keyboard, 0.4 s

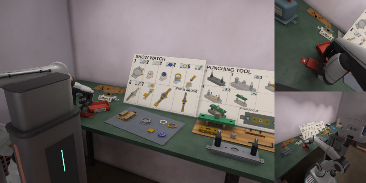R -312 512 1049, -1 100 -1, 54 2 84, 0, tips 24 56 154, 26 78 156, 9 64 89, -15 61 79, -31 60 72. Base. Camera 539, 0 35 93, 100 0 0

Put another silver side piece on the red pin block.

> f8 thumb -1 -5 3 index -1 4 2
